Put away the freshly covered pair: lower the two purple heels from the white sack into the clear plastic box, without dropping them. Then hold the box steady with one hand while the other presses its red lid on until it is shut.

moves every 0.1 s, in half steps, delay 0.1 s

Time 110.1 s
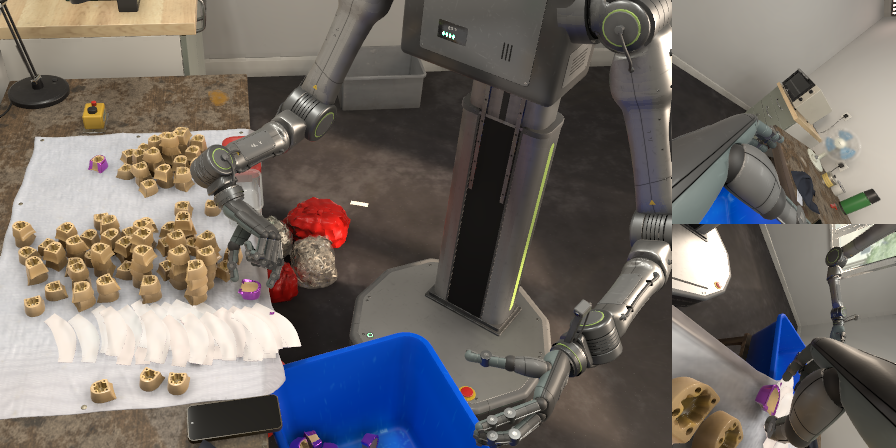C540 R465781540487577437598500480038t518517648i518594649m507552588r488548579l475546571e493744643 L564749443400508502501491600114t518513647i525376648m505376649r485375645l467377622e669742536

R498520496
hold
R500500500
Rt500502500i500498500
Rt500506500i500495500
Rt500509500i500491500
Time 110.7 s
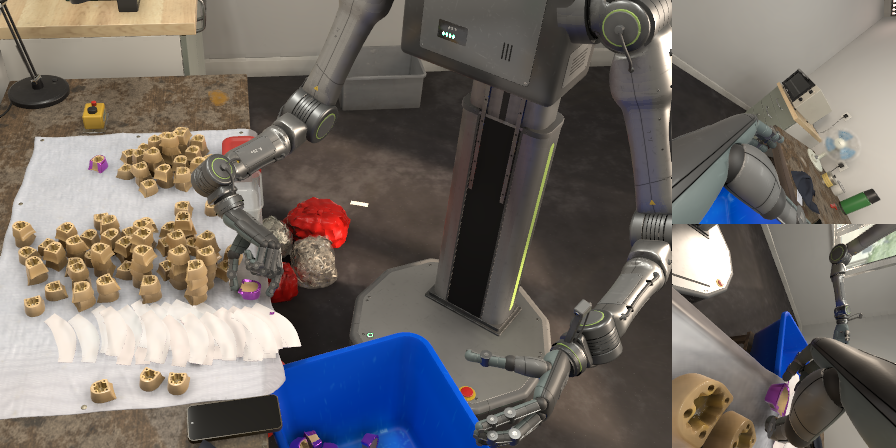C540 R465786539487577437598500480037t518517648i518594649m507552588r488548579l475546571e494744641 L564749443400508502501491600114t518513647i525376648m505376649r485375645l467377622e669742536

Rt500511500i500489500
Rt500510500i500489500
Rt500509500i500494500
Rt500499500i500497499
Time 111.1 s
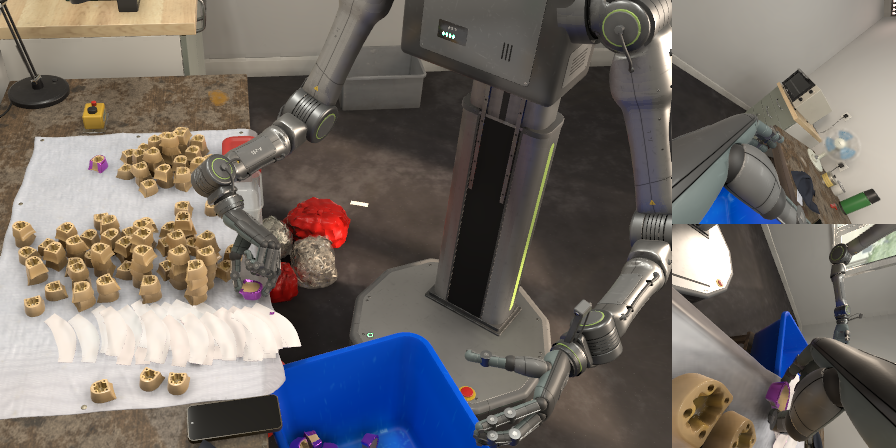C540 R465786539487577437598500480022t518527648i518584650m507552588r488548579l475546571e494744641 L564749443400508502501491600114t518513647i525376648m505376649r485375645l467377622e669742536

Rt500503499i501493498m500500498r500500498l500500498
Rt501507498i502488497m500500496r500500496l500500497
Rt501510498i501490498l501500497
R502496504t501512498i501489498m500500496r500500496l501501497
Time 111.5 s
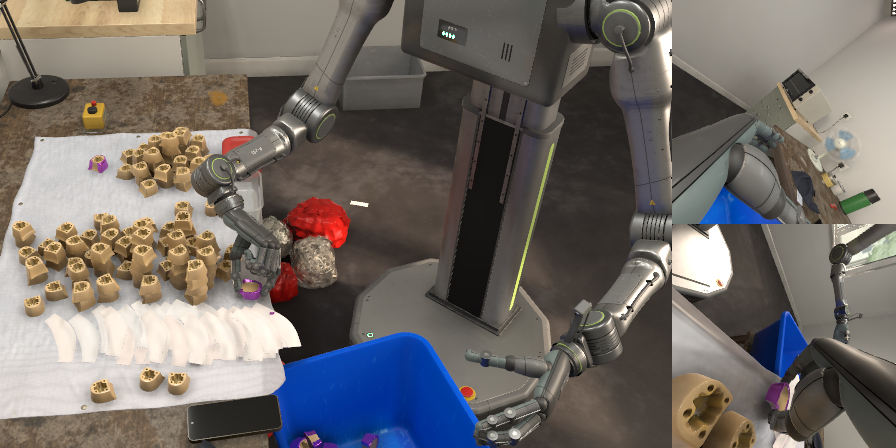C540 R465786539487577437598500480023t518526648i518582649m507552587r488548578l475546570e494744641 L564749443400508502501491600114t518513647i525376648m505376649r485375645l467377622e669742536

R501480506t501511498m500500496r500500497l501501497
R502462513m500500496r500500497l500500497
R502438519m500500496r500500497l500500497
R504422527499502498500m500500496r500501497
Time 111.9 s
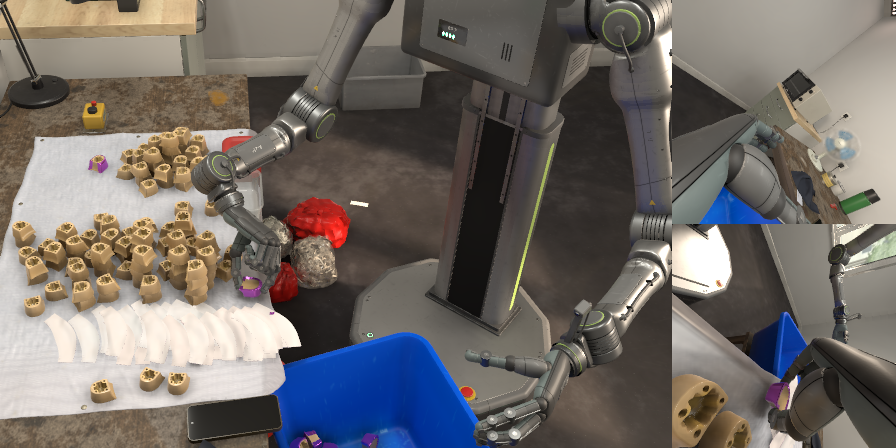C540 R465784539487577437598500480021t518527648i518582649m508552581r489548573l475547566e494744642 L564749443400508502501491600114t518513647i525376648m505376649r485375645l467377622e669742536

R500418542499510494500r500501497l500501497
R497424559496516486500m500500497r499501497
R492442577495524480500
R487458586493530477500m500501498r499501498l500501499
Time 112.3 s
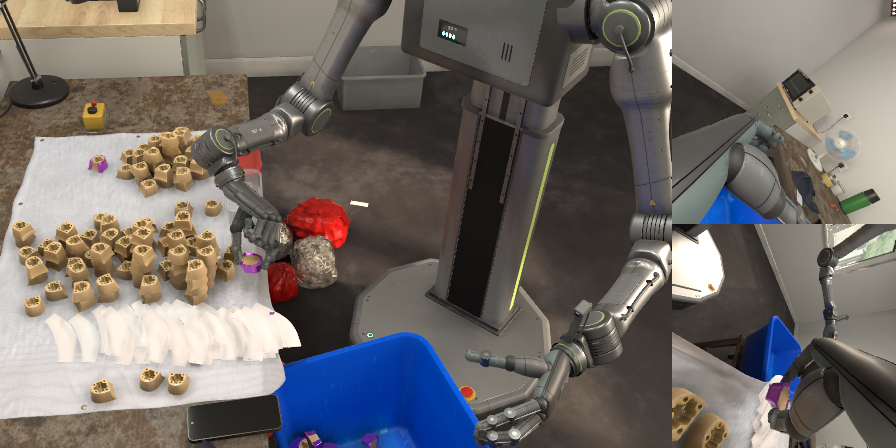C540 R465771545486577437597497475021t518527648i518582649m508552577r489548569l475548562e491744649 L564749443400508502501491600114t518513647i525376648m505376649r485375645l467377622e669742536

R486470591492534475500
R484476592492536473500
R484480592492536473500m500501499r500502499l500501499
R484484592492536473500
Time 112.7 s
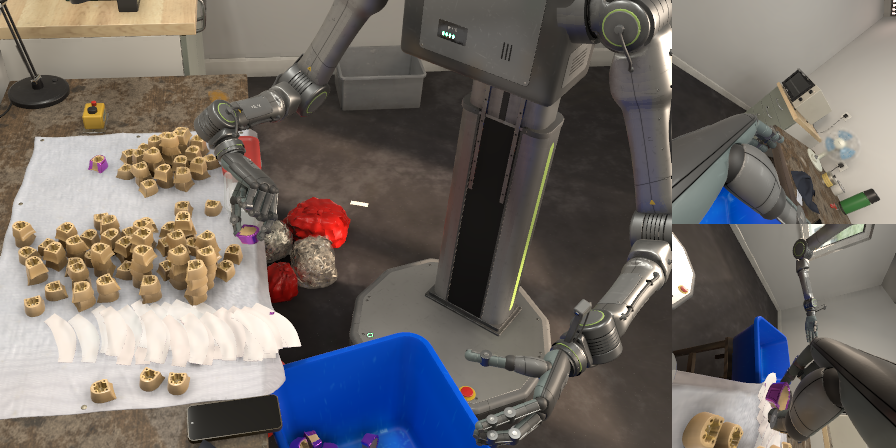C540 R463764560485577437589483458022t518527648i518582649m508553575r488549567l474549561e489742670 L564749443400508502501491600114t518513647i525376648m505376649r485375645l467377622e669742536

R484486592492536473500
R484488592492536473500
R484492592492536473500
R486494591492536473500
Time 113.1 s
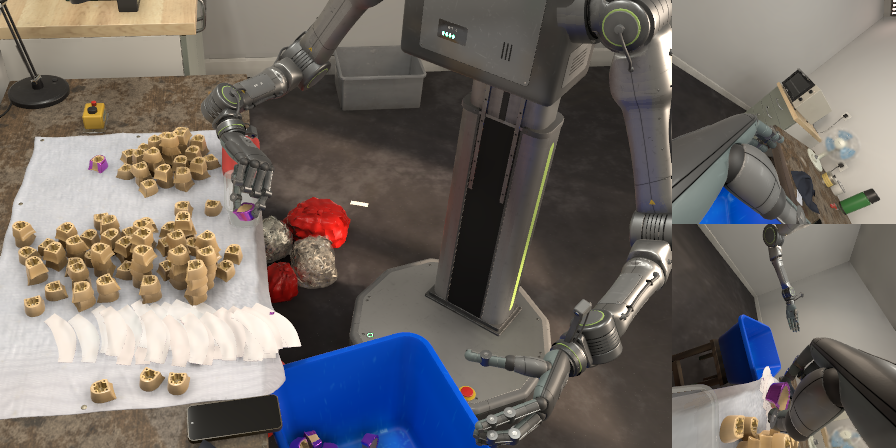C540 R461762574484576437576469443022t518527648i518582649m508554574r488551567l474550560e490736692 L564749443400508502501491600114t518513647i525376648m505376649r485375645l467377622e669742536

R485500589492538475500
R484502587492536475500
R485504580493532477500
R487506570495528480500
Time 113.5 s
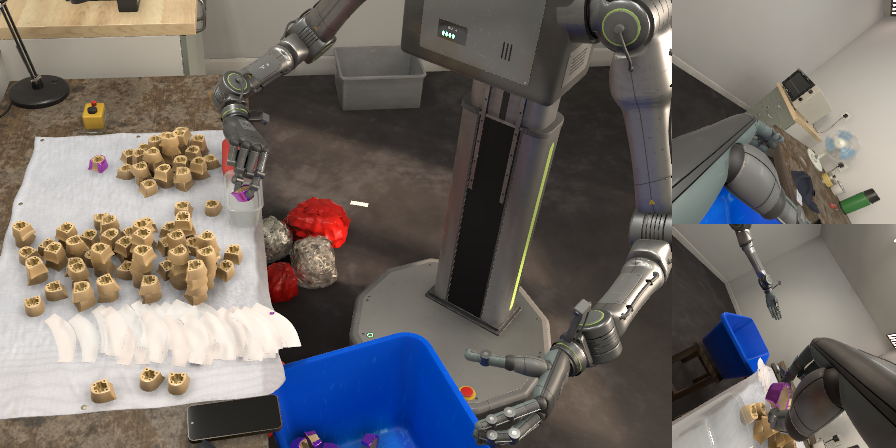C540 R458761591483576438554454429022t518527648i518582649m508554574r488551567l474550560e494728712 L564749443400508502501491600114t518513647i525376648m505376649r485375645l467377622e669742536

R492506553496522486500
R495506536498516490500
R498502519
hold
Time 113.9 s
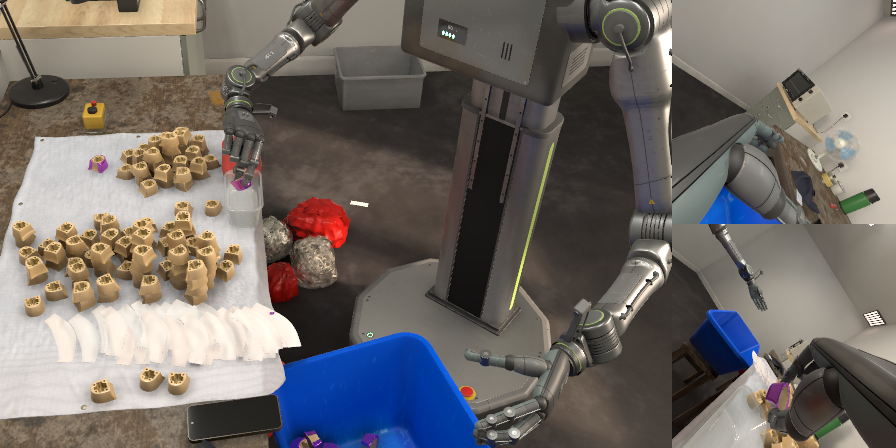C540 R456762601482576438539447424022t518527648i518582649m508554574r488551567l474550560e498722722 L564749444400508502501491600114t518513647i525376648m505376649r485375645l467377622e669742536

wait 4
R503498501
hold
R504498500
hold
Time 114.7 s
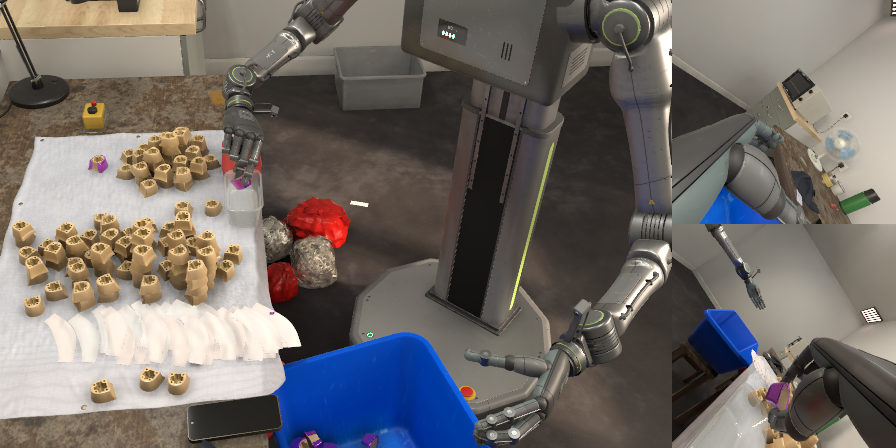C540 R456762602482576438537447424022t518527648i518582649m508554574r488551567l474550560e498721723 L564749443400508502501491600114t518513647i525376648m505376649r485375645l467377622e669742536

R503498501
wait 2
R500506500501506502500
R500516500502512504500
R499532498504518505500
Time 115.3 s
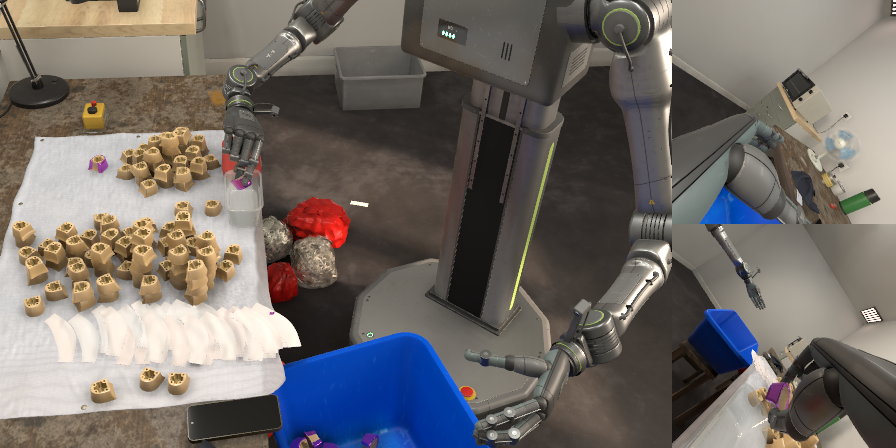C540 R456762602482576438537447424022t518527648i518582649m508554574r488551567l474550560e498722723 L564749443400508502501491600114t518513647i525376648m505376649r485375645l467377622e669742536

R497546499504520505500
R498562501
R501572502501508502500
R503568501
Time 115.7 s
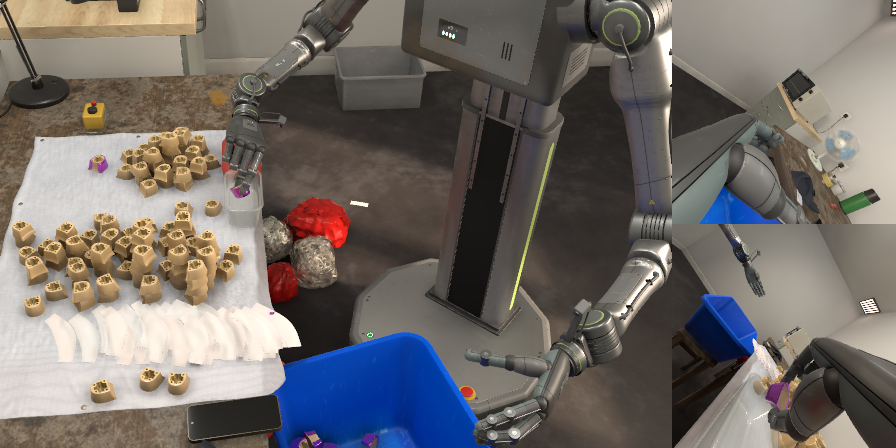C540 R455770602474577442530450419022t518527648i518582649m508554574r488551567l474550560e506727720 L564749443400508502501491600114t518513647i525376648m505376649r485375645l467377622e669742536

R502556499
R500544500
R501534502t501508499i501492499
R501520502t500503500i500497500
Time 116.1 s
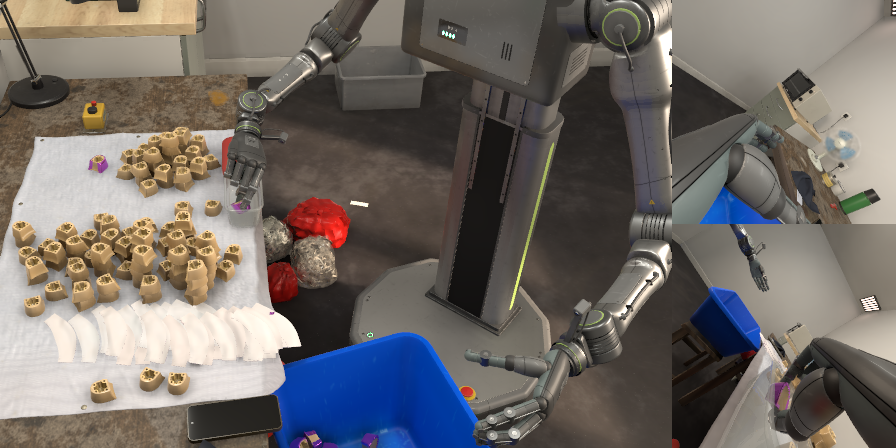C540 R455781601473577442529449419022t518527648i518582649m508554574r488551567l474550560e510732715 L564749443400508502501491600114t518513647i525376648m505376649r485375645l467377622e669742536

Rt500499500i500501500
hold
Rt501497500i500499499
Ri500499499
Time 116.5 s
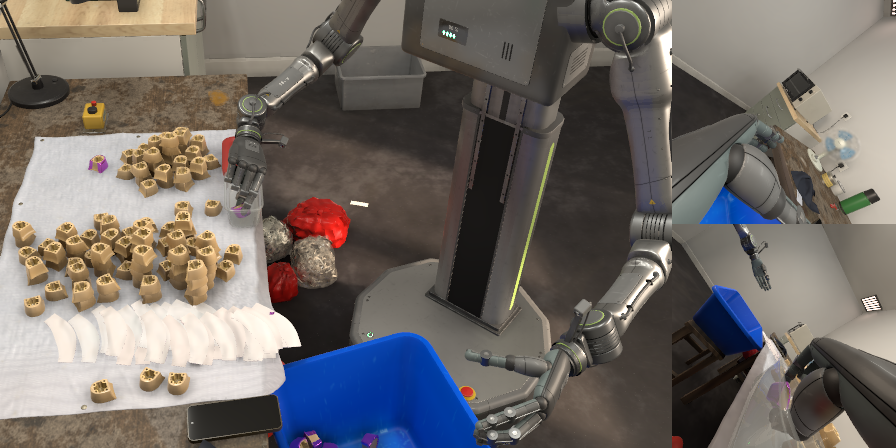C540 R455783602473577443529450419023t517529648i518585650m508554574r488551567l474550560e511733714 L564749443400508502501491600114t518513647i525376648m505376649r485375645l467377622e669742536

Rt502494501i501501500
R501502502t502491501i501505500m500499504r500499502l501498502
Rt502489501m500498508r500499505l500499504
Rt503488501m500498509r500496506l501498507
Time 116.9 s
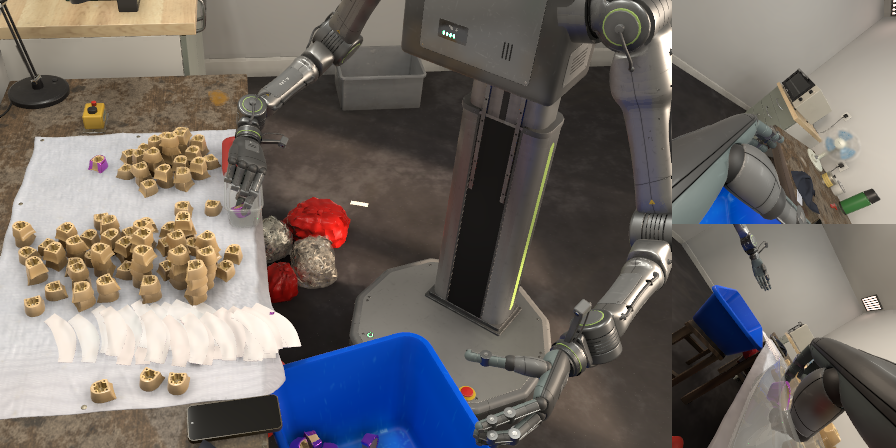C540 R455783601473577443529450419024t517528647i518587649m508554575r488550567l474549561e511733714 L564749443400508502501491600114t518513647i525376648m505376649r485375645l467377622e669742536

Rt503487501m500499508r500498507
Rt503486501i499501500m500500506r500500505l500500504
Rt503485501r500501504l500500502
Rt504485501m500500502r500500503l500500502
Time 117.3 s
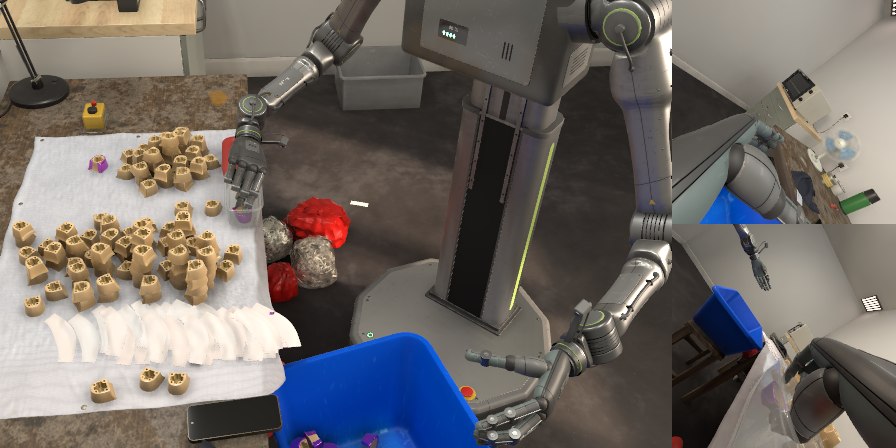C540 R455783601473577443529450419026t517526647i518589649m508552586r488548575l474547568e511733714 L564749443400508502501491600114t518513647i525376648m505376649r485375645l467377622e669742536

R499500503t504484501
R499486503i500502500r500500502
R499464503t505484501r500500501l501499501
R499436503t504487501
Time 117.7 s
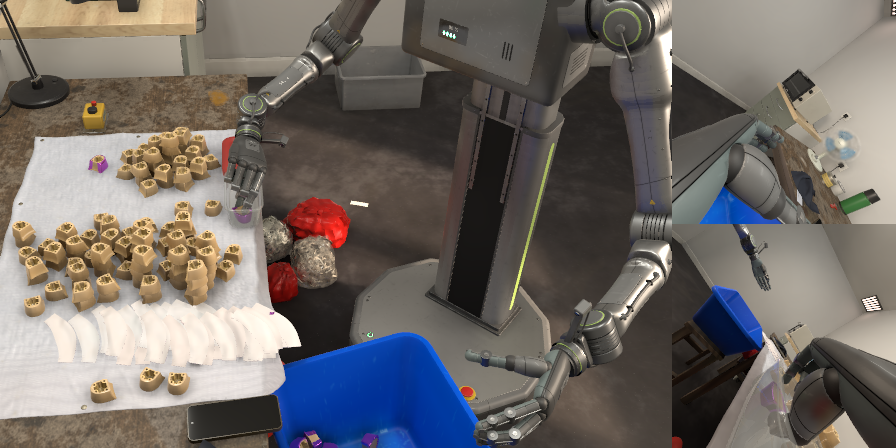C540 R455782601473577443529450419031t517521647i518589649m508551588r488548578l474547570e511732715 L564749443400508502501491600114t518513647i525376648m505376649r485375645l467377622e669742536

R501412502t500498500i500504500
R499404503496504500500t497506500
R496410502491512500500t497508500
R490434502484522499500
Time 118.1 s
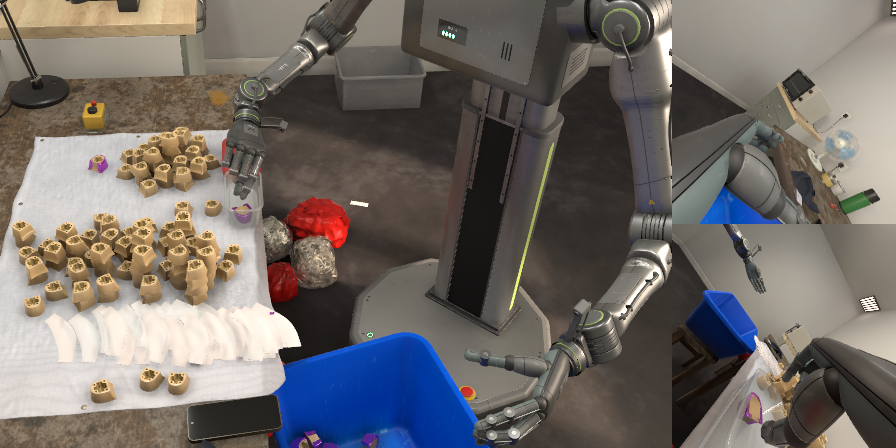C540 R455770602473577443529450418043t520512648i518593649m508552588r488548579l475546570e506727720 L564749443400508502501491600114t518513647i525376648m505376649r485375645l467377622e669742536

R484454503478532500500
R477470507474538501500
R469474508474540501500
R459476513477542502500
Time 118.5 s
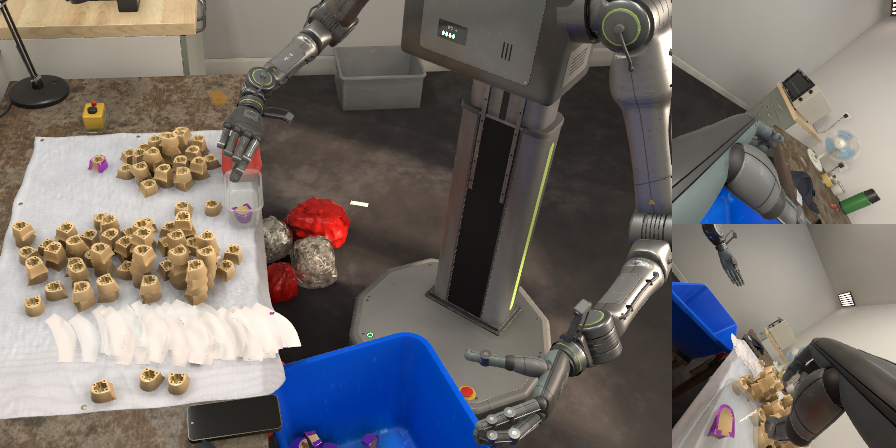C540 R452761602466572440518442420038t518517648i518594649m508552588r488548579l475546570e509724725 L564749443400508502501491600114t518513647i525376648m505376649r485375645l467377622e669742536

R451476514481544502500
R442476517483546501500
R436474519484546503500
R426474522486546504500
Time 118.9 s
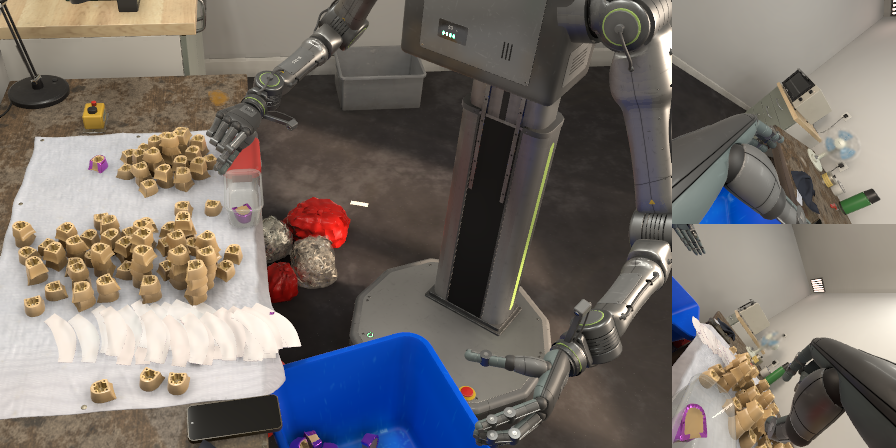C540 R444756604450564442499432426038t518517648i518594649m508552588r488548579l475546570e515727724 L564749443400508502501491600114t518513647i525376648m505376649r485375645l467377622e669742536

R419476525491548504500
R409478528495548504500
R402480531499548503500
R395482534504548503500
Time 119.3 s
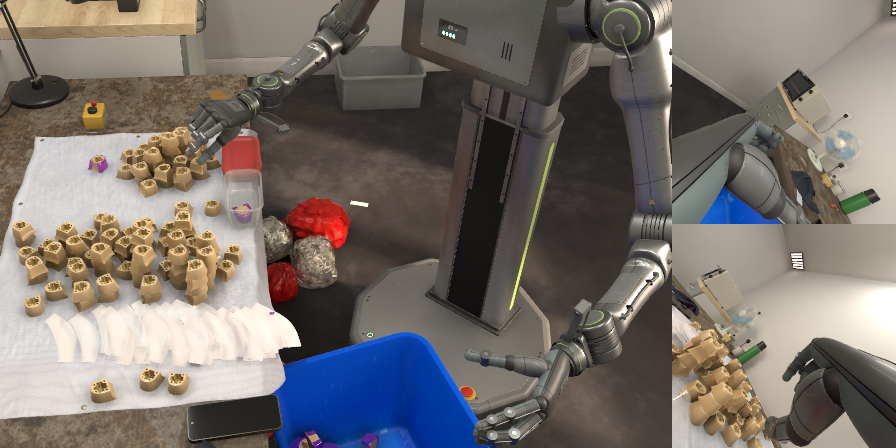C540 R428751609433559455479427435038t518517648i518594649m508552588r488548579l475546570e515729721 L564749443400508502501491600114t518513647i525376648m505376649r485375645l467377622e669742536

R391484536505548502500
R389488537509548500500
R390492539512548497500
R392496538515548495500
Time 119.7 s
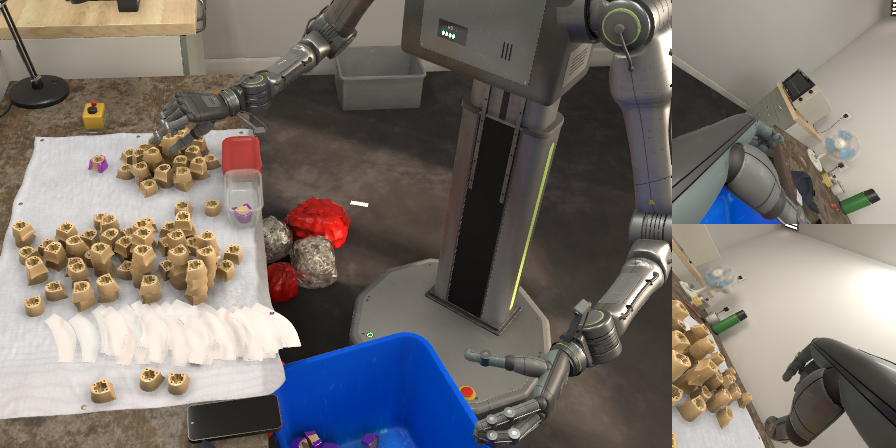C540 R412749615424560473464428441038t518517648i518594649m508552588r488548579l475546570e506729717 L564749443400508502501491600114t518513647i525376648m505376649r485375645l467377622e669742536

R395500539516546492500
R398504537517544490500
R404508536518544487500
R410512534517542485500
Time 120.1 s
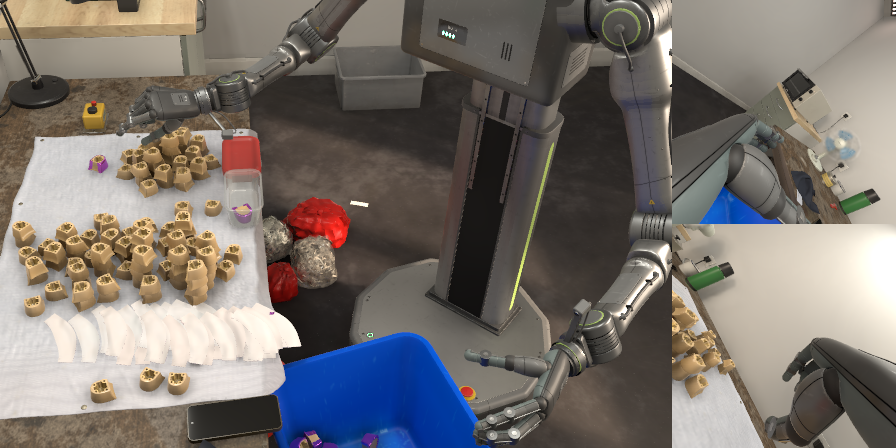C540 R391750624424565502444435449038t518517648i518594649m508552588r488548579l475546570e493729709 L564749443400508502501491600114t518513647i525376648m505376649r485375645l467377622e669742536

R416516533517542481500
R424520532517540479500
R430522531517540476500
R438526527517538474500
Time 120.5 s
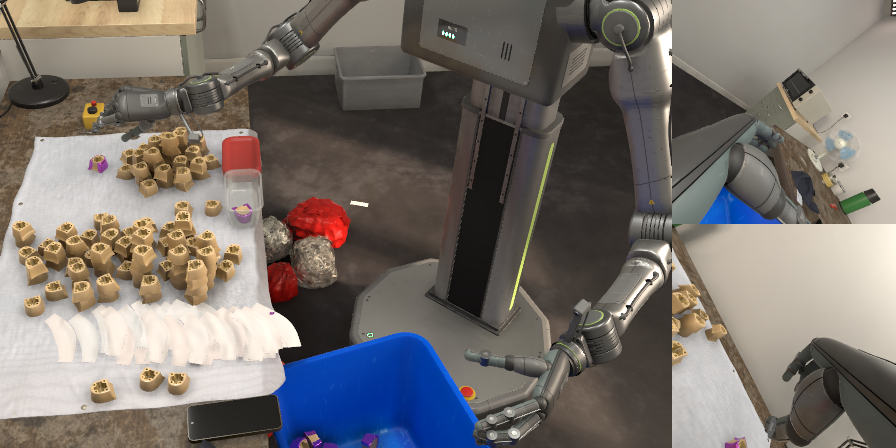C540 R378753630433570523428445457038t518517648i518594649m508552588r488548579l475546570e481728699 L564749443400508502501491600114t518513647i525376648m505376649r485375645l467377622e669742536

R443526525517536474500
R448528525514536473500
R451528523513536472500
R458526520512536470500
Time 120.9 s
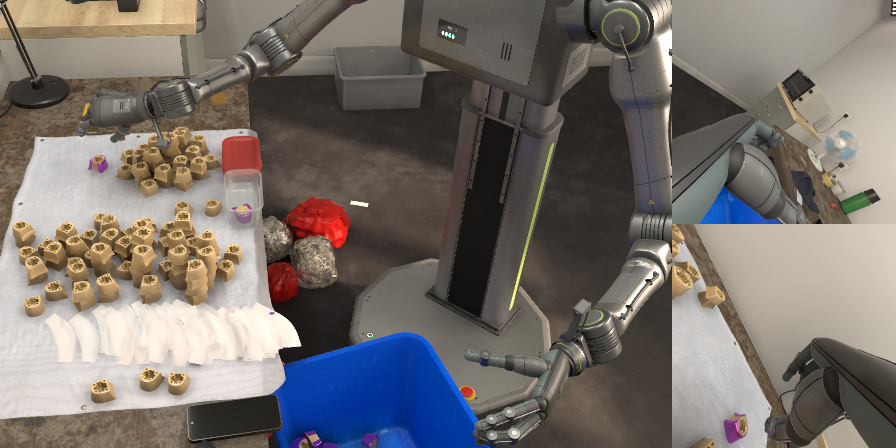C540 R367759637454577545411463473038t518517648i518594649m508552588r488548579l475546570e471726686 L564749443400508502501491600114t518513647i525376648m505376649r485375645l467377622e669742536

R467524515512534470500
R471522514512532470500
R476522514510532471500
R477518513509530472500
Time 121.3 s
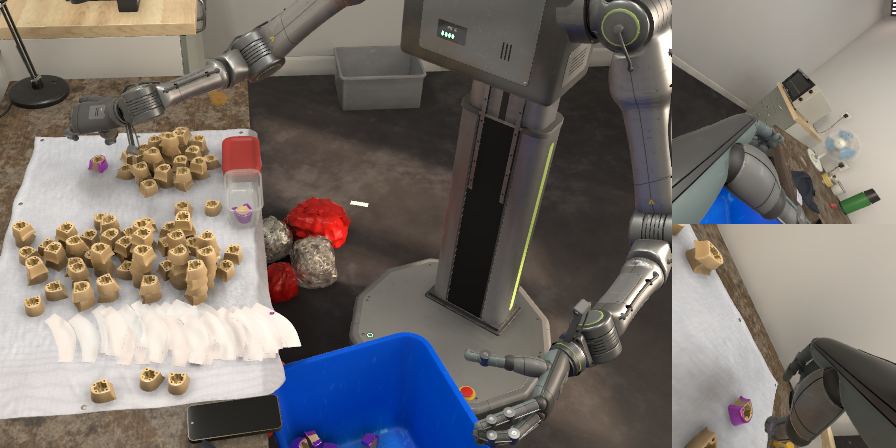C540 R362764640476579557403480488038t518517648i518594649m508552588r488548579l475546570e461722672 L564749443400508502501491600114t518513647i525376648m505376649r485375645l467377622e669742536

R483516510509526476500
R487512506507520481500
R494508505506514488500
R497502504
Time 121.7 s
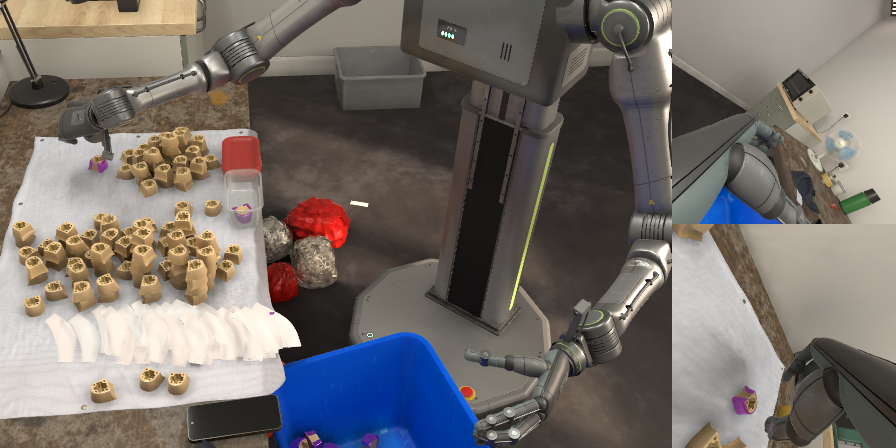C540 R359768643500578563400496505038t518517648i518594649m508552588r488548579l475546570e453716658 L564749443400508502501491600114t518513647i525376648m505376649r485375645l467377622e669742536

R499498503501502497500
hold
hold
hold
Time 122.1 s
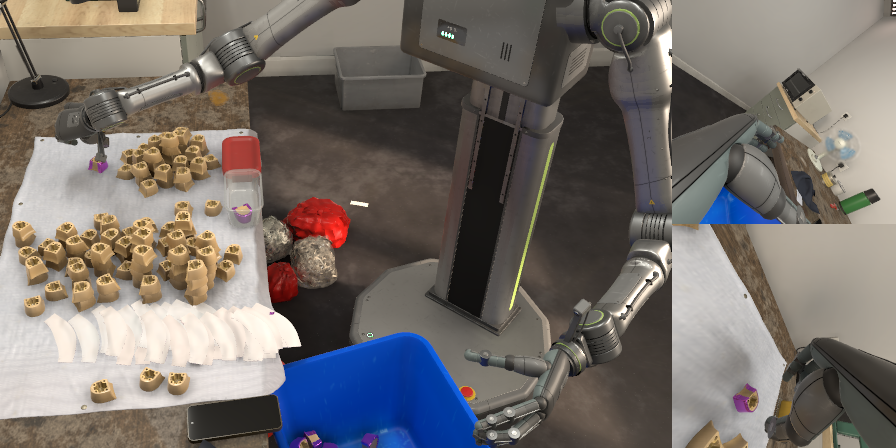C540 R358769643507576564400501509038t518517648i518594649m508552588r488548579l475546570e452714655 L564749444400508502501491600114t518513647i525376648m505376649r485375645l467377622e670742536

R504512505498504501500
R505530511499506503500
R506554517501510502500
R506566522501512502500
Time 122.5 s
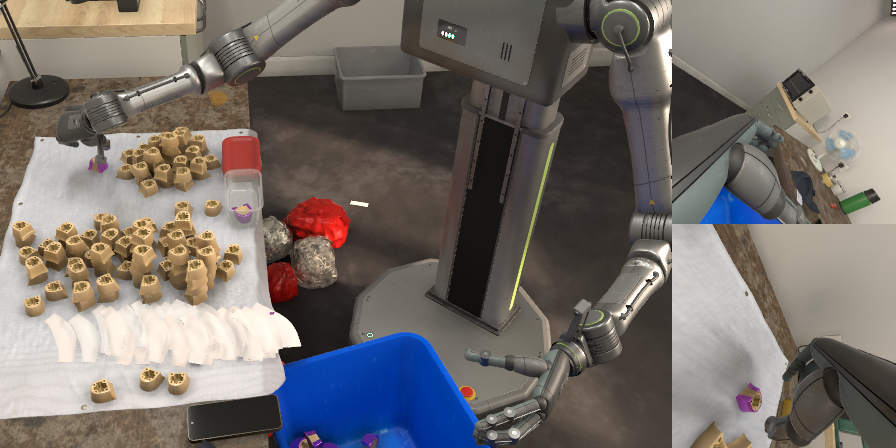C540 R358772644508577564401500511038t518517648i518594649m508552588r488548579l475546570e452714654 L564749443400508502501491600114t518513647i525376648m505376649r485375645l467377622e670742536

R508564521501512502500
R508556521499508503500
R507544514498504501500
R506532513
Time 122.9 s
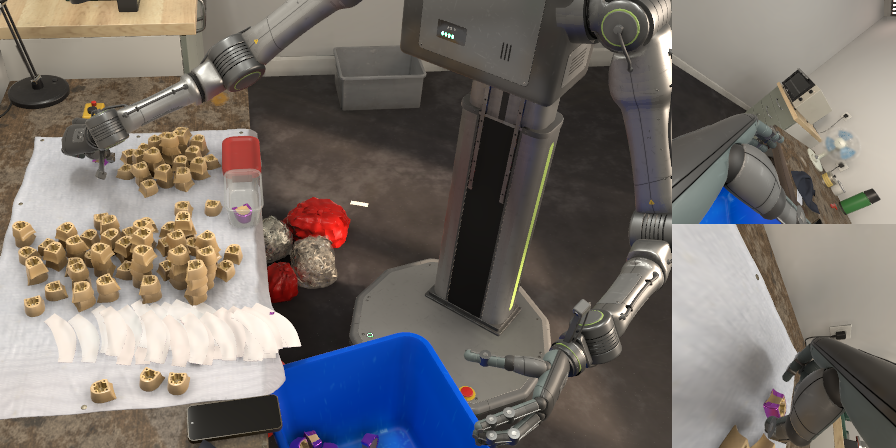C540 R359783648511577563402500518038t518517648i518594649m508552588r488548579l475546570e452715649 L564749443400508502501491600114t518513647i525376648m505376649r485375645l467377622e669742536

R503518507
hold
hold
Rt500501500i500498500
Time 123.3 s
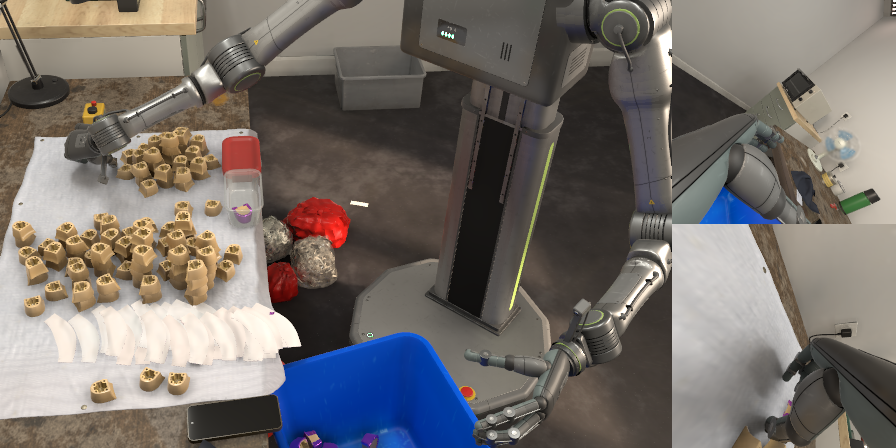C540 R360787649512577563402500518038t518517648i518594649m508552588r488548579l475546570e452714647 L564749443400508502501491600114t518513647i525376648m505376649r485375645l467377622e670742536

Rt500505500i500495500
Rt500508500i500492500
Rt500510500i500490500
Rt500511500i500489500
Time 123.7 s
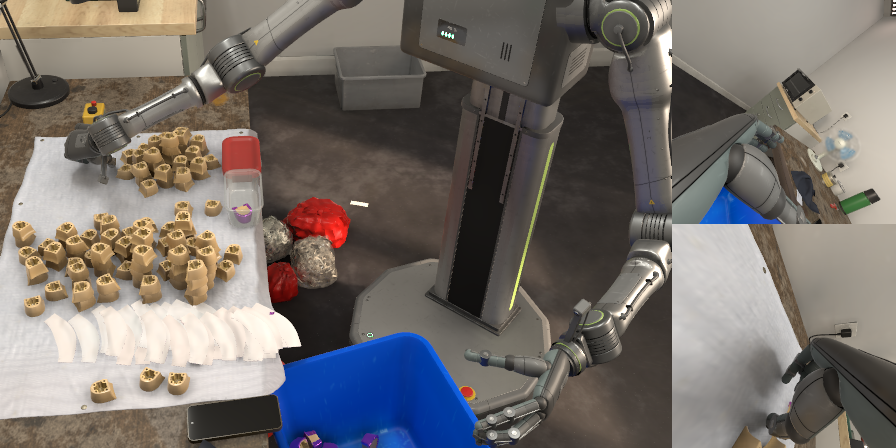C540 R360787649512577563402500518029t518523648i518588649m508552588r488548579l475546570e452715647 L564749443400508502501491600114t518513647i525376648m505376649r485375645l467377622e670742536

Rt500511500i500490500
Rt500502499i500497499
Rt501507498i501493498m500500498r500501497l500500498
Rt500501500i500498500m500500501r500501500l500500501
